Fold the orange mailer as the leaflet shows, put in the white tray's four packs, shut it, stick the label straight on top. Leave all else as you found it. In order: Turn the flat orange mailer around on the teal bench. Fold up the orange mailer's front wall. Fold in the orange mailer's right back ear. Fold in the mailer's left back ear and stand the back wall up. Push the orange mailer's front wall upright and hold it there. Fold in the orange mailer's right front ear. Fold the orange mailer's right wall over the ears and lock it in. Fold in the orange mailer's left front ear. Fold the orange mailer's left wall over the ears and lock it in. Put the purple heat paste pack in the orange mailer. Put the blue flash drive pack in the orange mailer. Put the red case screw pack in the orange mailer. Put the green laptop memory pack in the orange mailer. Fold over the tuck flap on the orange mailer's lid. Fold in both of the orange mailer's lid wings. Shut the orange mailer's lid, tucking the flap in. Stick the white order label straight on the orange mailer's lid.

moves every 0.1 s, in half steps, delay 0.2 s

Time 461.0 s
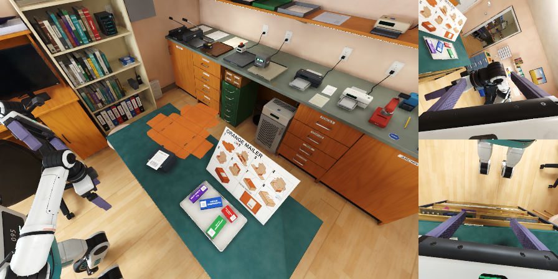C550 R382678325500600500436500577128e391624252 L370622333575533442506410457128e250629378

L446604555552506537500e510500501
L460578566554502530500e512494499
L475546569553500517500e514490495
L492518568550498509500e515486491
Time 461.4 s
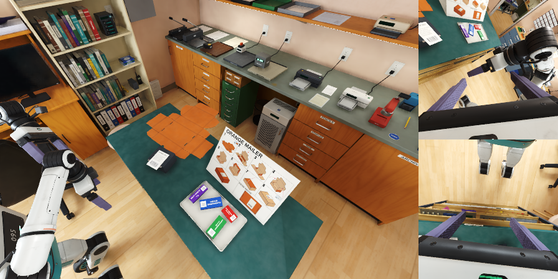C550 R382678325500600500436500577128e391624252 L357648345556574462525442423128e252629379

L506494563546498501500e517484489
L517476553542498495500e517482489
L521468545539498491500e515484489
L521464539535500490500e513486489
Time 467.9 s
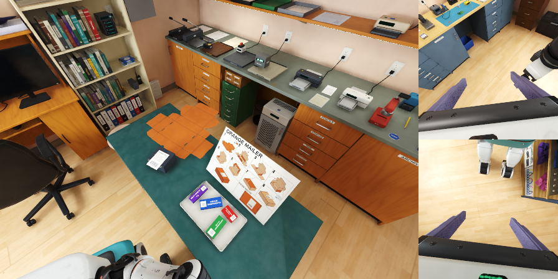C550 R412678138500600500589500545128e339624146 L459636148503577436400500495128e487622248

B526500516
B529501518
B532501520
R502500500 L502500502 B535501521
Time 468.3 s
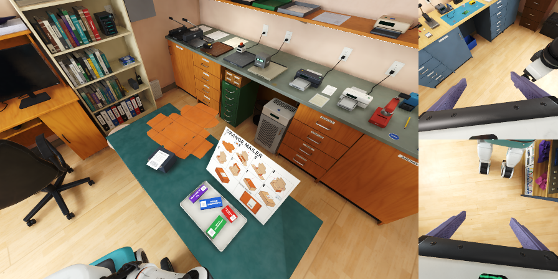C550 R422678131500600500587500549128e349624135 L468636142506577436400500490128e492622244

B539501523
B542501525
B544501528
B547501529
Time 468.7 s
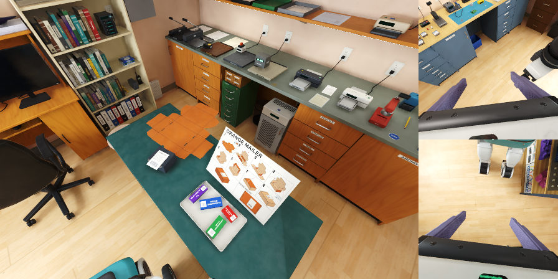C550 R438678120500600500583500555128e365624119 L483636135510577436401500483128e500622238

B550501531
B552501532
B555502534
B557502535
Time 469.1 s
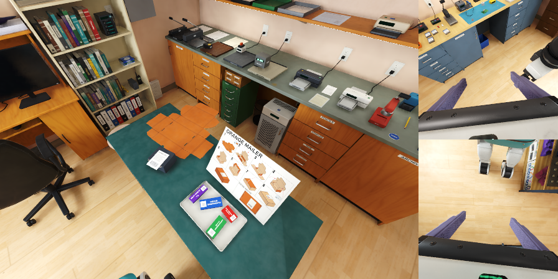C550 R457678109500600500579500562128e386624100 L500636128516577438403500475128e510622231

B560502536
B562502538
B564502539
B565503540
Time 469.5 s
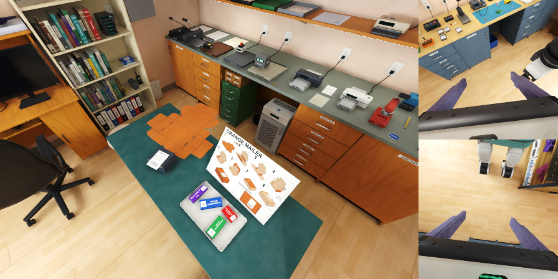C550 R487678096500600500570500571128e415624080 L528636119523577440407500464128e523622224

B567503541
B569503542
B570502543
B571503544
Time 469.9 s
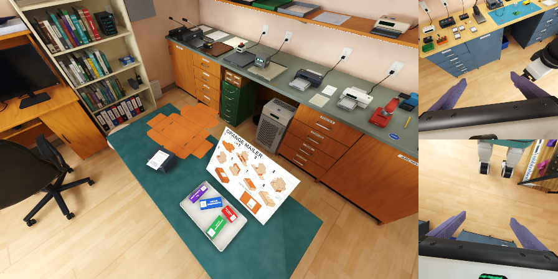C550 R519678086500600500561500579128e450624061 L557636115530577443412500452128e539622218

B573503545
B574503546
B574503546
B575503546
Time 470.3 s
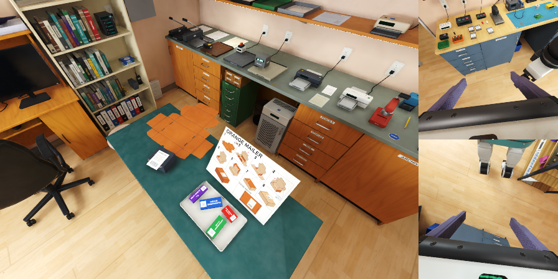C550 R550678081500600500551500586128e490624046 L584636114537576447418500442128e557622213

R500500502 L500500502 B576503546
B576503547
B576504547
B576504547
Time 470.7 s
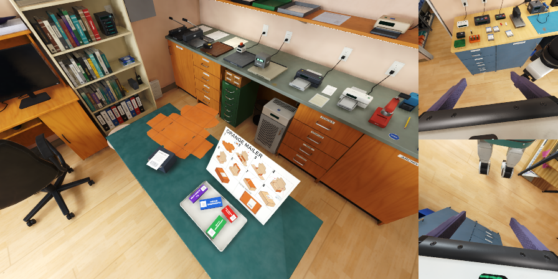C550 R588678079500600500538500592128e533624036 L617636116544577453427500431128e576622211

B576503546
B576503546
B576503546
B575503546
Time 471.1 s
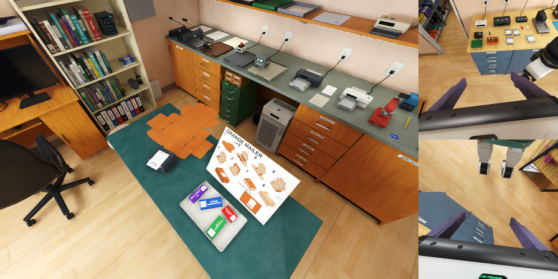C550 R631678084500600500523500597128e578624033 L654636125551577461439500421128e595622212

B574503546
B573503545
B572503544
B570503543
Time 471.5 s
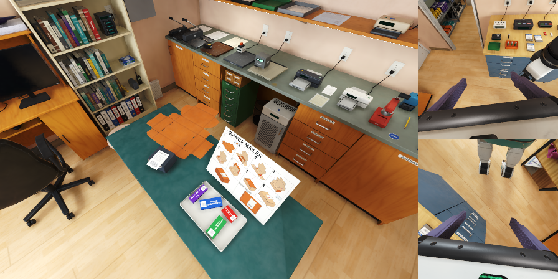C550 R662678092500600500511500599128e621624035 L680636136555577467449500414128e614622216

B569503543
B568503542
B566502541
B564502539
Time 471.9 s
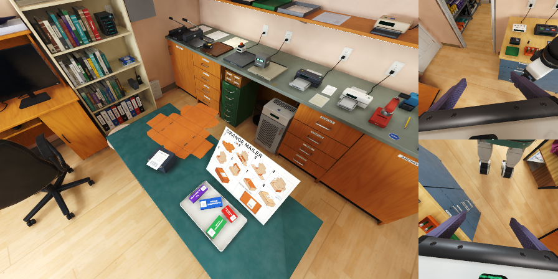C550 R695678105500600500498500600128e661624044 L707636151559577475461500408128e630622221

B563502538
B561502537
B558502536
B555502535
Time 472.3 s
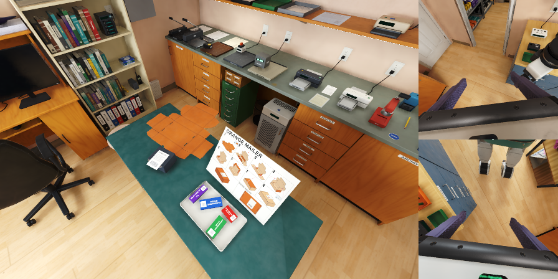C550 R726678123500600500485500599128e697624055 L732636169562577483474499403128e645622228

B553502533
B551501531
B549501529
B546501528
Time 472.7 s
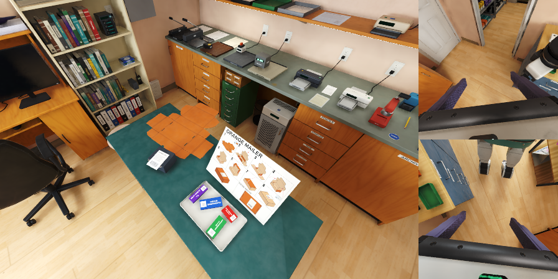C550 R746678137500600500476500597128e725624068 L747636184563577488483499402128e656622235

B542501526
B539501524
B537501523
B534501521
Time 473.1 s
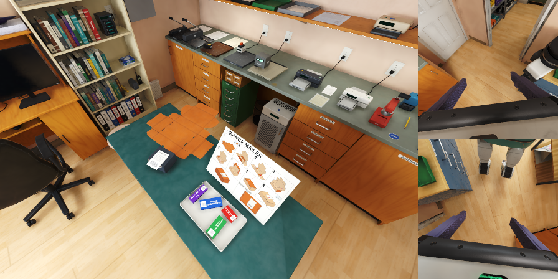C550 R764678153500600500467500594128e747624081 L761636200564577494492499400128e665622241

B530500519
R500500498 L500500498 B527500516
B524500514
B520500513
